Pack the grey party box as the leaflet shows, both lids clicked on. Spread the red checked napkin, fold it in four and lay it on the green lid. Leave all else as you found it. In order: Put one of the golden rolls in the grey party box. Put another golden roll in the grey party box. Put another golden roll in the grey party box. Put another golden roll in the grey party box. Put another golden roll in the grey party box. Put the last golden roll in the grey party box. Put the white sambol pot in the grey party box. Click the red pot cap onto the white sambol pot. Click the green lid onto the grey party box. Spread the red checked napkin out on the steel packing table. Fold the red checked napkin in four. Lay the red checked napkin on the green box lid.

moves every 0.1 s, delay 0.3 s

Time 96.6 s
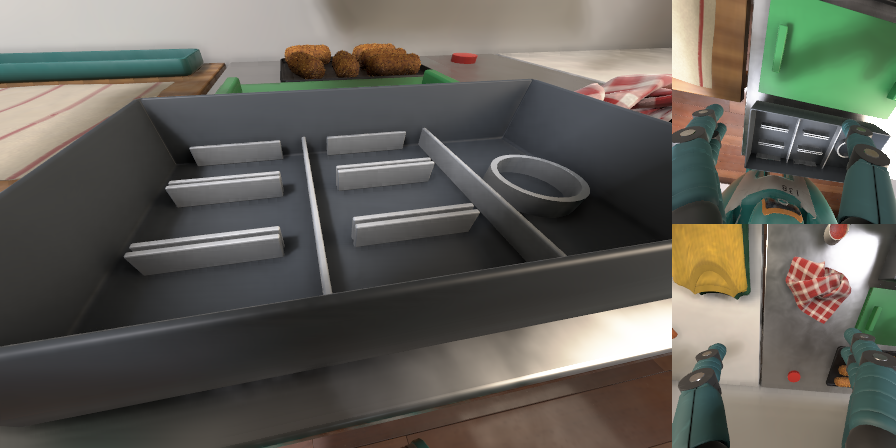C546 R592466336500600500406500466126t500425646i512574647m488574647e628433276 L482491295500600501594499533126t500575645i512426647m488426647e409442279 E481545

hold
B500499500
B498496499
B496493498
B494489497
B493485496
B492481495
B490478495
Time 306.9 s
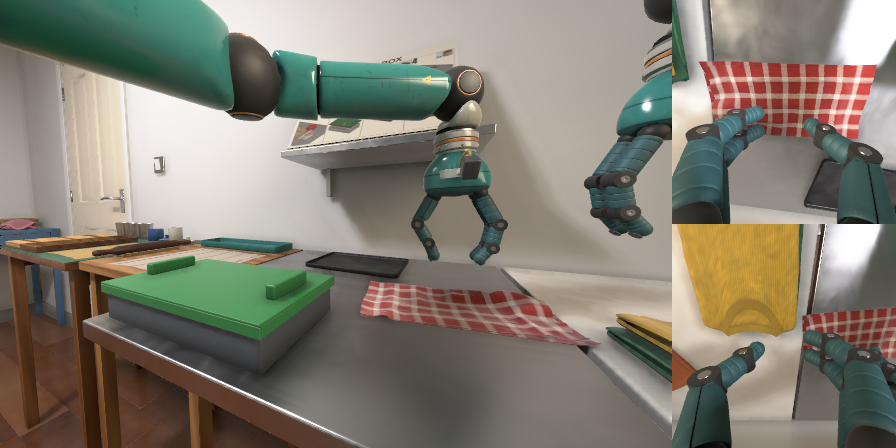C504 R585502308497600502405496530043t500470646i512529647m488529647e622452242 L545516336504600499405504530043t500531645i512470646m488470646e469458327 E524504

hold
L500501500t500504500i500496500m500496500
L501507500
L501514499500499500500
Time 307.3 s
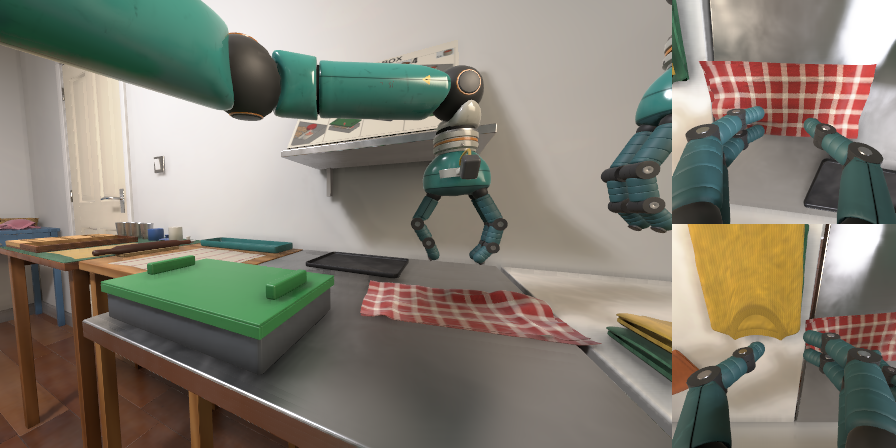C504 R586501306497600501405497530043t500470646i512529647m488529647e623450240 L545516336504600499405504530043t500531645i512470646m488470646e469458326 E524504

L501523499
L501529499
L501530499
L501526499
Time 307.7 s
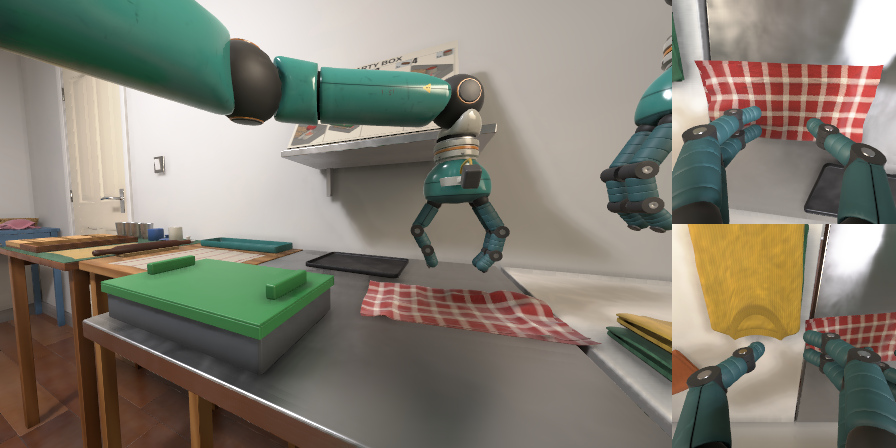C504 R586501306497600501405497530043t500470646i512529647m488529647e623450240 L546520336504600499404504529050t500534645i512467646m488467646e469459327 E524504

L501521500
L500515500
L499508500
L499503500
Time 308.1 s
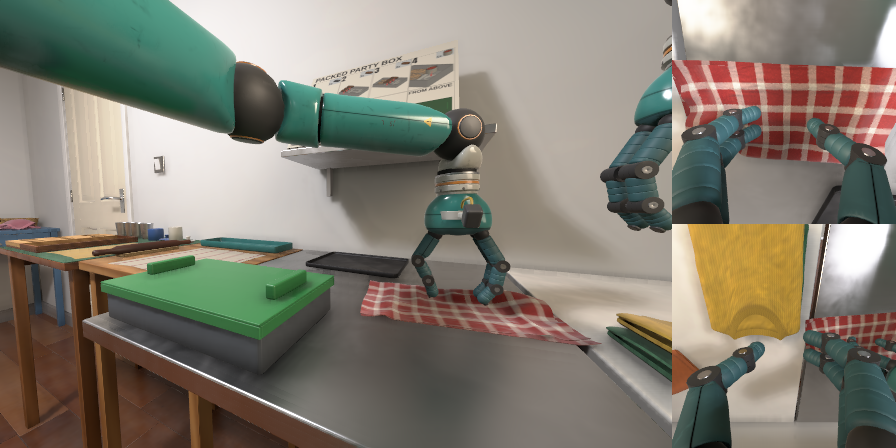C504 R586501306497600501405497530043t500470646i512529647m488529647e623450240 L546532335504600499405504530051t500535645i512467646m488467646e470465327 E524504

hold
hold
L500503500t500501501
L500504500
L500505500t500502501
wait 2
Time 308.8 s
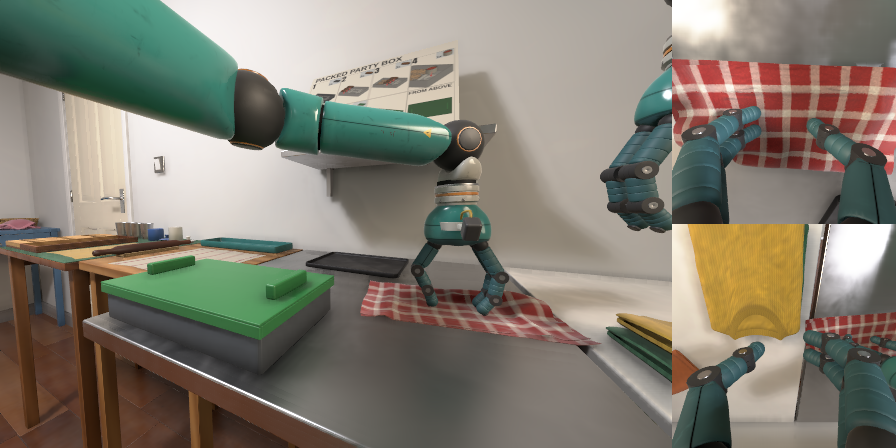C504 R586501306497600501405497530043t500470646i512529647m488529647e623450240 L546535336504600499405504529050t500534645i512467646m488467646e470468327 E524504

L500504500t500496500i500504500m500505500
hold
hold
L500503500t500496500i500504500m500505500
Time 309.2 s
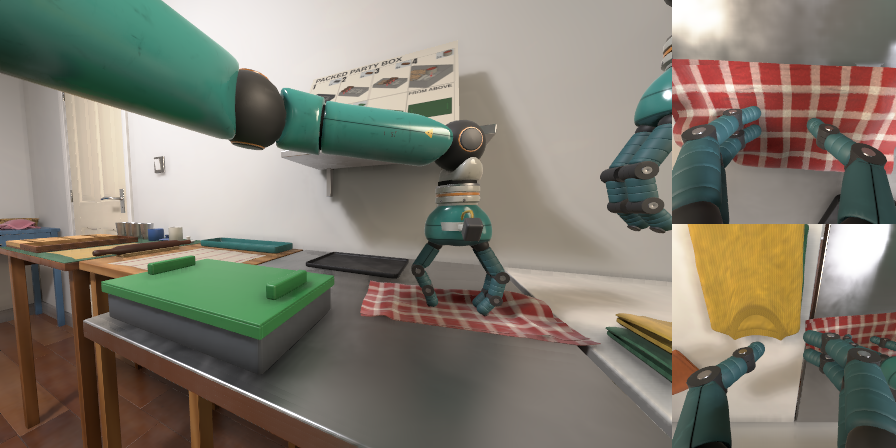C504 R586501306497600501405497530043t500470646i512529647m488529647e623450240 L546535336503600500404503529051t500535645i512467646m488467646e470468327 E524504

Lt500496500i500504500m500505500
Lt500500501i500504500
Lt500501500i500504500m500505500
Li500504500m500505500
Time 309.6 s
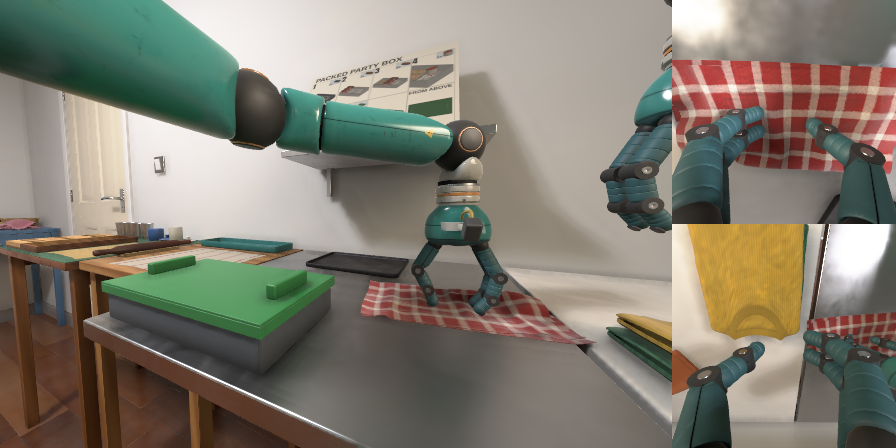C504 R586501306497600501405497530043t500470646i512529647m488529647e623450240 L546535336503600500404503529045t500533645i512471646m488471646e470467327 E524504

Li500504500
Li500504500m500505500
Li500504500m500505500
Li500504500
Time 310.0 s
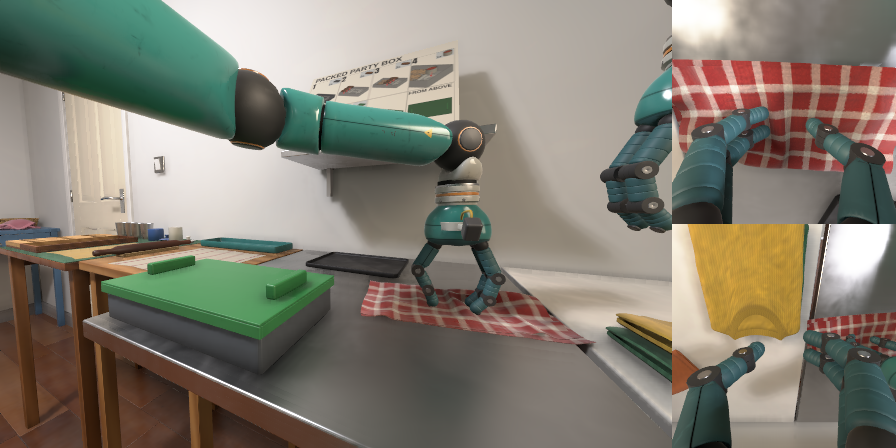C504 R586501306497600501405497530043t500470646i512529647m488529647e623450240 L546535336503600500404503529040t500533645i512476646m488478646e470468327 E524504

Li500504500m500505500
Li500504500m500504500
Li500504500m500504500
Li500504500m500504500
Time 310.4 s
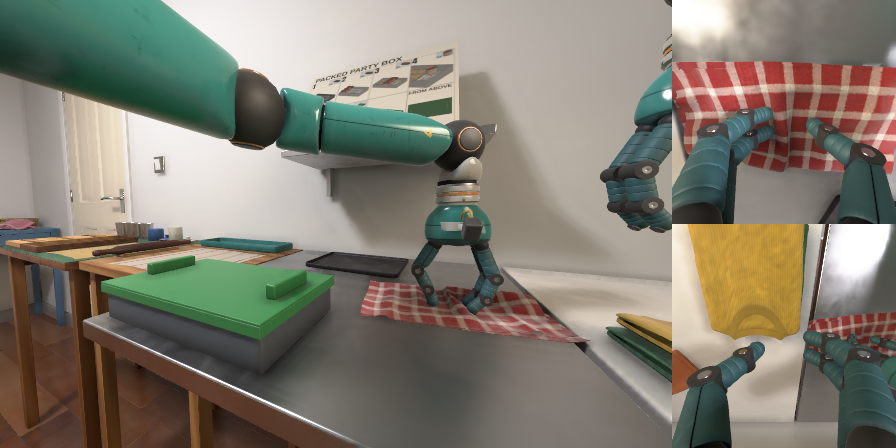C504 R586501306497600501405497530043t500470646i512529647m488529647e623450240 L546535336503600500404503529035t500534645i512480646m488482646e470468327 E524504

Li500504500m500504500
Li500504500m500504500
Li500504500m500504500
Li500504500m500504500
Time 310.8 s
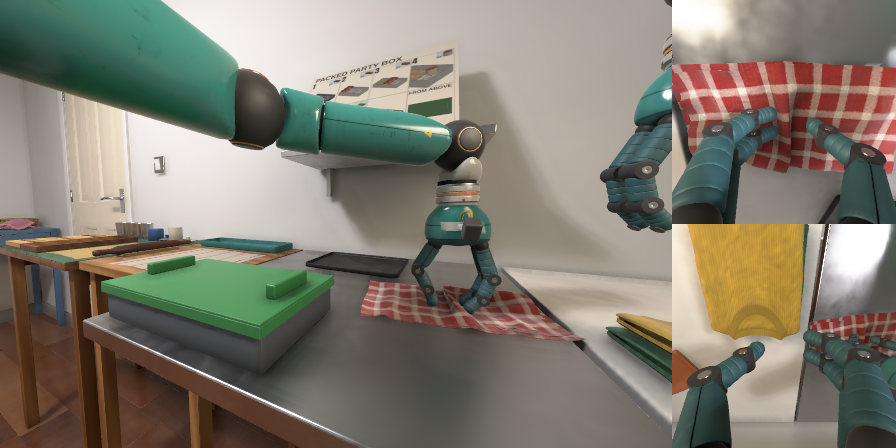C504 R586501306497600501405497530043t500470646i512529647m488529647e623450240 L546535336503600500405503529031t500534645i512485646m488487646e470468327 E524504

Li500504500m500504500
Li500504500m500504500
L500502500i500504500m500504500
L500500500i500504500m500504500
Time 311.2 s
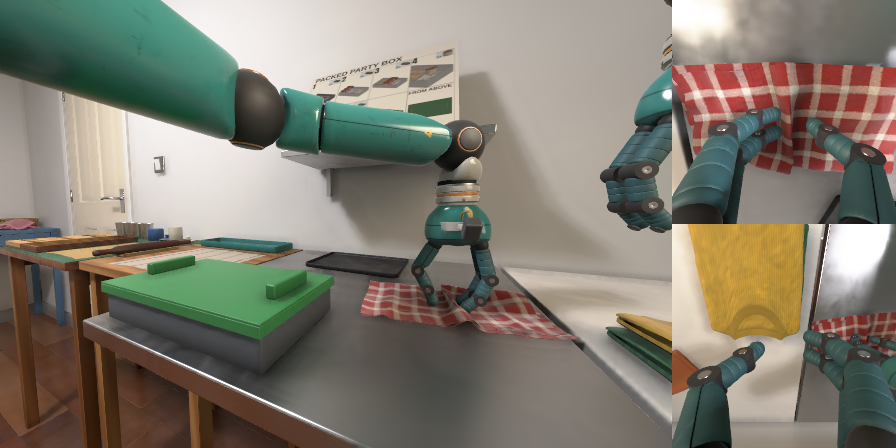C504 R586501306497600501405497530043t500470646i512529647m488529647e623450240 L546535336504600500405504529026t500534645i512489646m488491646e470468327 E524504

L500496500i500504500m500504500
L500491500t500501500i500504500m500504500
L500484500i500504500m500504500
L499482500i500504500
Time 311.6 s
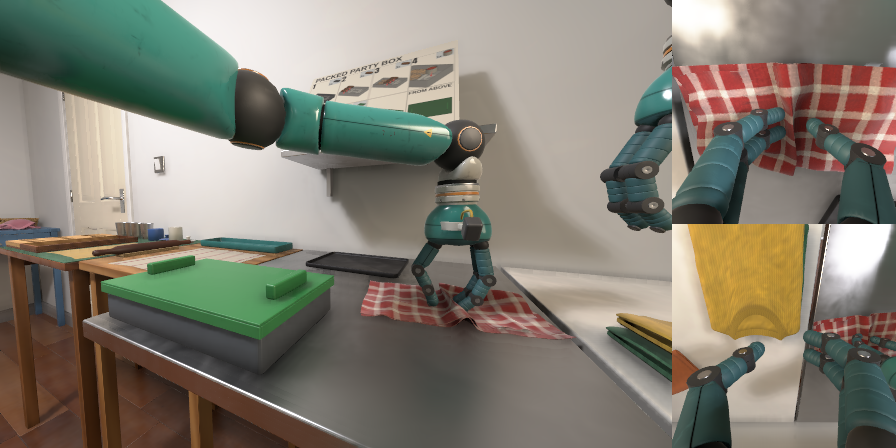C504 R586501306497600501405497530043t500470646i512529647m488529647e623450240 L546534336504600499404504529022t500534645i512493646m488496646e470467327 E524504

L500488500t500496500i500502499m500502499
L500496500t500485497i500508495m500509495
Lt500496500i500502500m500500501
Lt500497501i500497502m500495502
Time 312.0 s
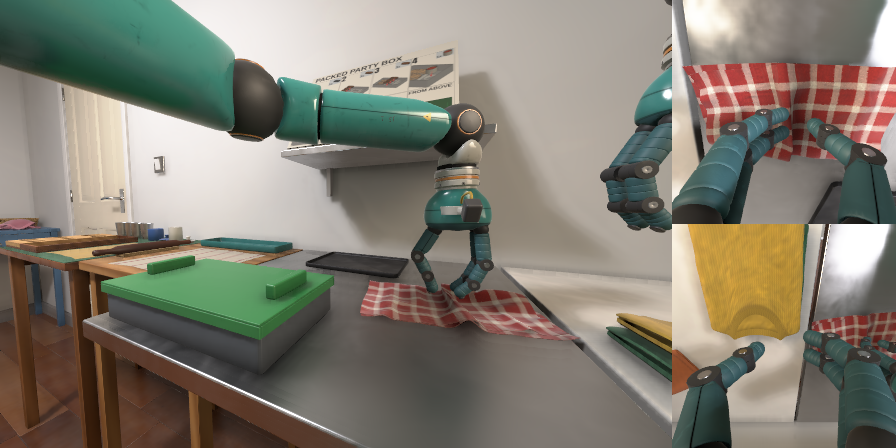C504 R586501306497600501405497530043t500470646i512529647m488529647e623450240 L546528336504600499405504529019t500535645i512498646m488500646e469465327 E524504

Lt500499502i500494503m500492503
L500500500
Lt500495500
L500493500t500495500
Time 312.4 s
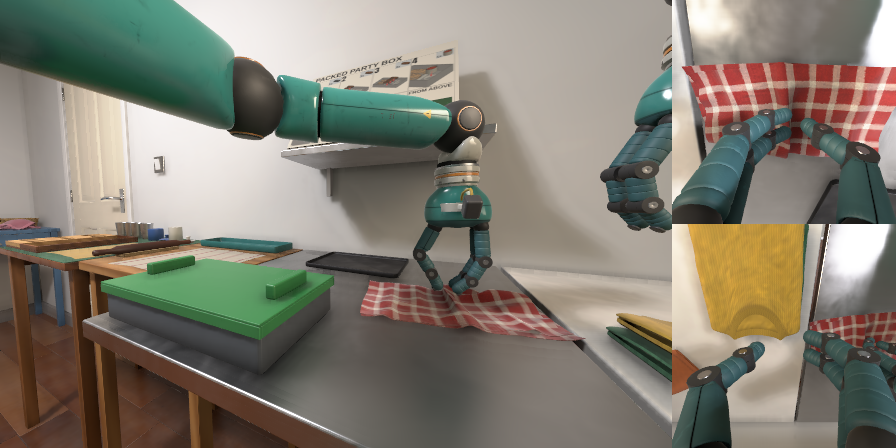C504 R586501306497600501405497530043t500470646i512529647m488529647e623450240 L546528336504600499405504529011t500528645i512499646m488500646e469464327 E524504

L500484500500500501500t500495500
L500470500500501501500t500495500
L500458500500502501500t500495500
L496450498501502502500t500495500
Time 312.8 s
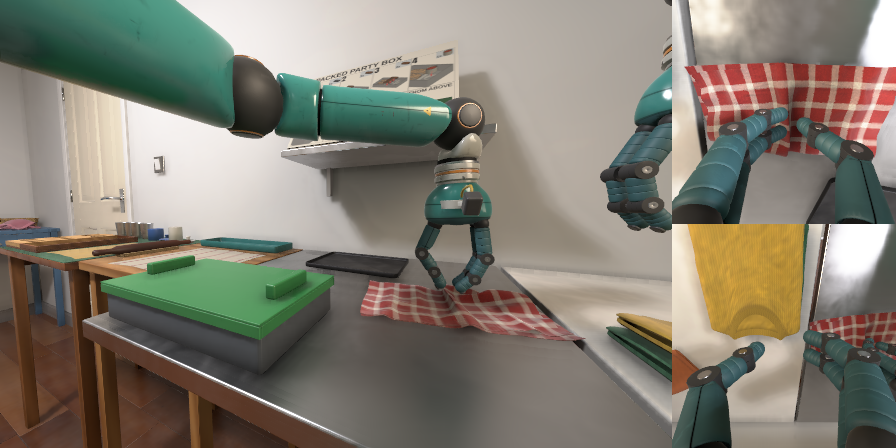C504 R586501306497600501405497530043t500470646i512529647m488529647e623450240 L546526336504600499404504529009t500522645i512496647m488496647e469464327 E524504

L491449494501503502500t500495500
L480455488500503501500t500495500
L468464482500503501500t500495500e469475501
L459474478500503501500t500495500e461481503
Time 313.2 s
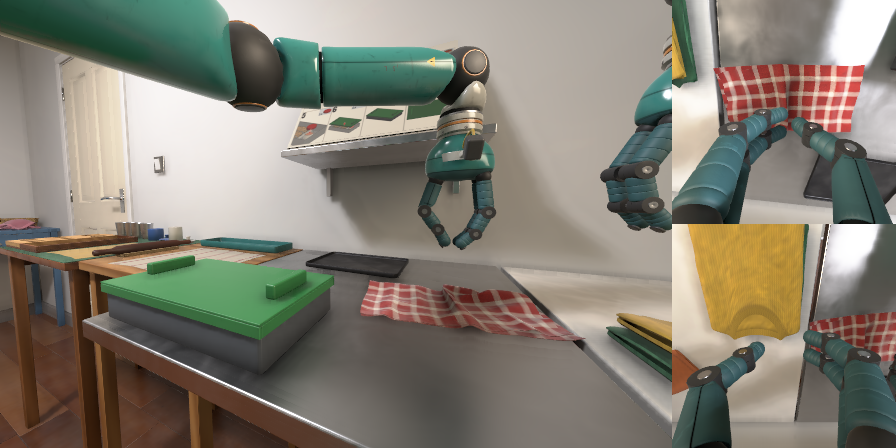C504 R586501306497600501405497530043t500470646i512529647m488529647e623450240 L545507335502600500405501532003t500516645i512496647m488496647e470455326 E524504

L455482475t500495500e457488503
L453487474499502501500t500495500e455490501
L453489473499503501500t500497499i500502499m500502499e456493499
L455487474t500489494i500509495m500509495e458492496
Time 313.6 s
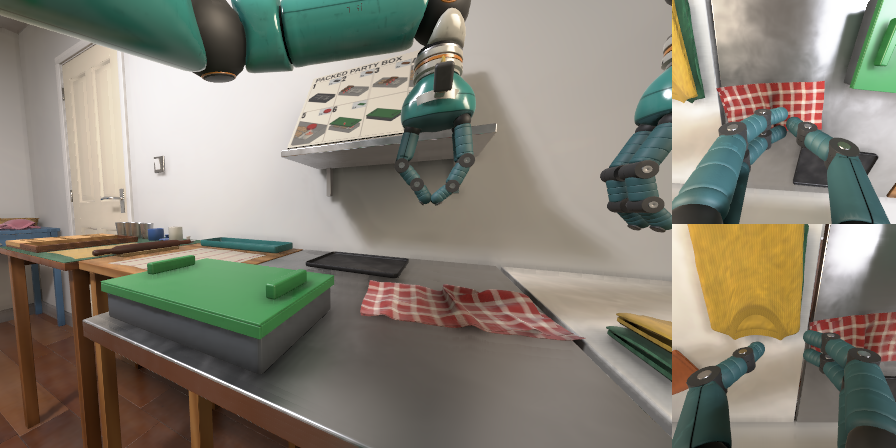C504 R586501306497600501405497530043t500470646i512529647m488529647e623450240 L530493327501600501407501536000t500511646i512496647m488496647e458445326 E524504

L457488476500502500500t500481489i500516492m500516492e459491493
L465491480t500478487i500518490m500518490e466487490
L475494485499501501500t500486492i500511494m500511494e475488491
L486496492499501501500t500493496i500506497m500506497
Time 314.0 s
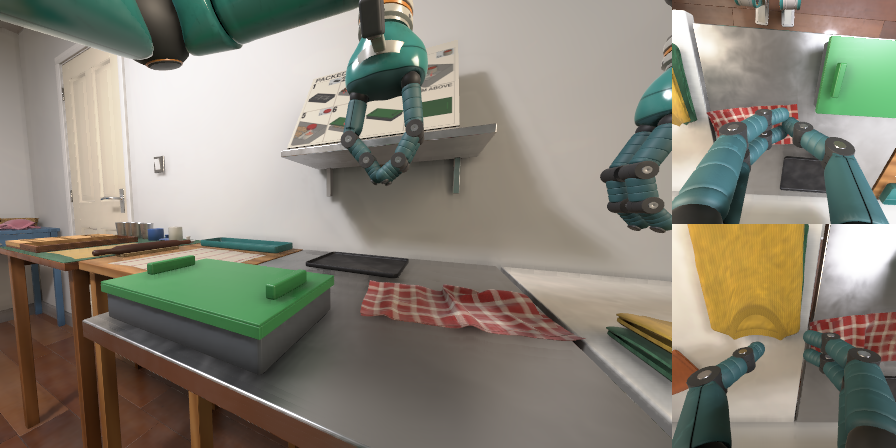C504 R586501306497600501405497530043t500470646i512529647m488529647e623450240 L511488316501600501408500539000t500506644i512498645m488498646e439441325 E524504

Lt500500499i500500501m500500499
L499500500t500503501i500498501m500498501
hold
Lt500501500
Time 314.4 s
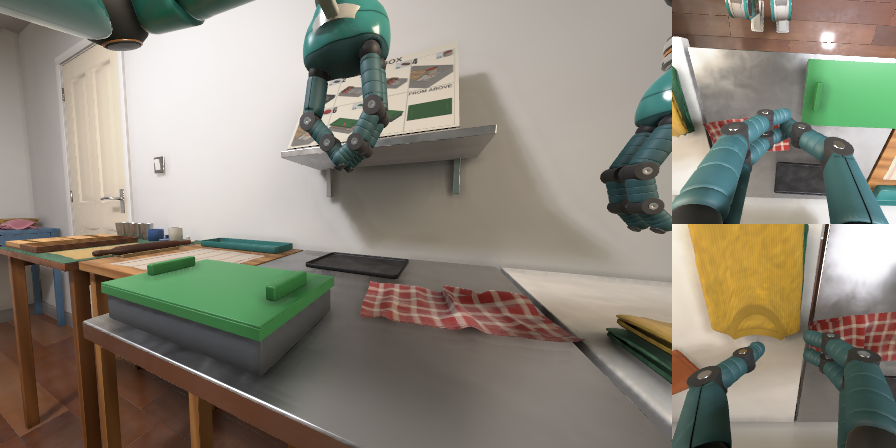C504 R586501306497600501405497530043t500470646i512529647m488529647e623450240 L501486310500600501409500541000t500504643i512499645m488499645e428437322 E524504

L505503503t500504501i500496501m500496501
L512507507500499500500t500513501i500485501m500485501
L521512513499498499500t500520501i500478501m500480500
L530517518499498499500t500520501i500480500m500477500
L536521521500498499500i500483500
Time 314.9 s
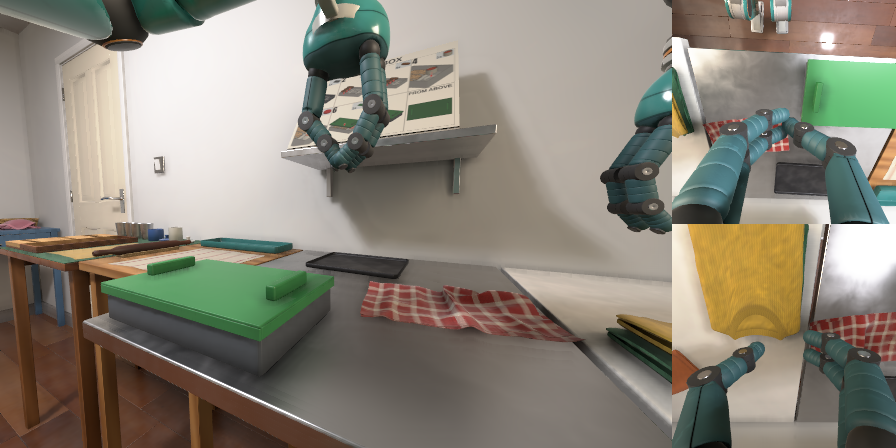C504 R586501306497600501405497530043t500470646i512529647m488529647e623450240 L502486310500600500409500541000t500507644i512497646m488497646e428437322 E524504

L538523523500497498500i500491500
L539524524500497498500
L538526524500497499500
L537529522500497499500
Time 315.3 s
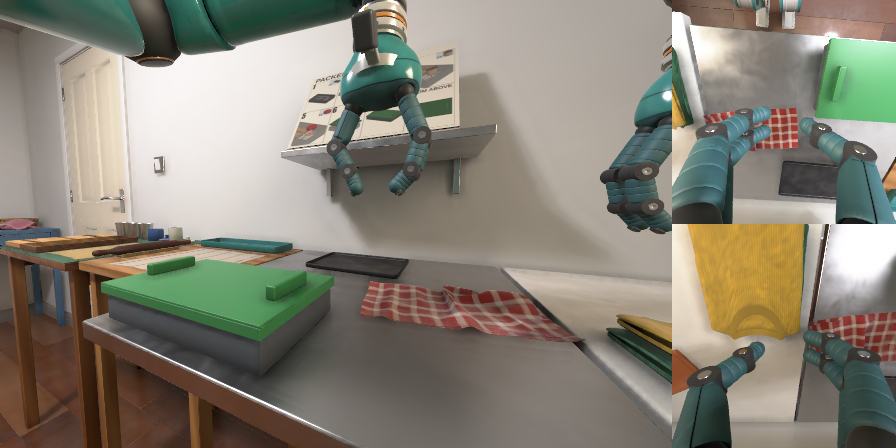C504 R586501306497600501405497530043t500470646i512529647m488529647e623450240 L514493318501600499408501538035t500528646i512476647m488475647e439441325 E524504

L535532521
L531534519501498499500
L528535517501497499500
L522529513
